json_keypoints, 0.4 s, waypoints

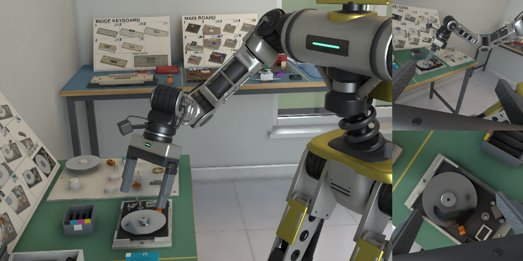R 506 -119 872, 40 12 -91, 30 -95 0, 101. L 255 302 1073, 26 -96 -9, -96 -26 -3, 110. Base. Camera 845 663 1327, -49 -80 -35, -85 53 -3
{"right": {"points": [457.6, -133.7, 980.4, 487.8, -61.2, 871.4, 524.4, -176.4, 871.9]}, "left": {"points": [223.5, 417.5, 1084.6, 192.4, 285.3, 1071.0, 317.8, 319.4, 1075.5]}, "base": [0.0, 0.0, 0.000]}

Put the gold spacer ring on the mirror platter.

{"right": {"points": [403.6, -208.2, 984.6, 446.4, -157.3, 875.0, 458.1, -246.4, 875.1]}, "left": {"points": [223.4, 417.2, 1085.0, 192.4, 285.1, 1071.3, 317.8, 319.1, 1075.8]}, "base": [-0.3, 0.0, 0.000]}
